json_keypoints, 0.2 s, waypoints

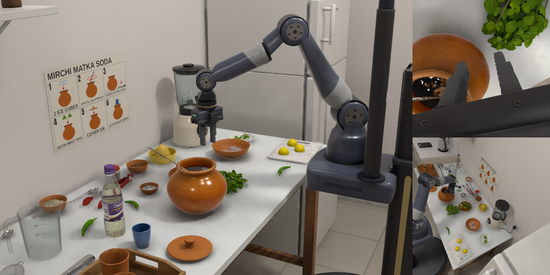R 499 259 208, -1 1 -100, -39 -92 0, 35. Base. Camera -329 1737 817, 46 -82 -33, -87 -48 -3
{"arm": {"points": [500.0, 258.2, 328.3, 510.0, 284.4, 208.4, 488.5, 233.5, 208.2]}, "base": [0.0, 0.0, 0.000]}

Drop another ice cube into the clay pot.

{"arm": {"points": [526.1, 143.2, 318.8, 537.2, 167.8, 198.7, 513.5, 117.9, 199.0]}, "base": [-0.2, -0.2, -0.001]}
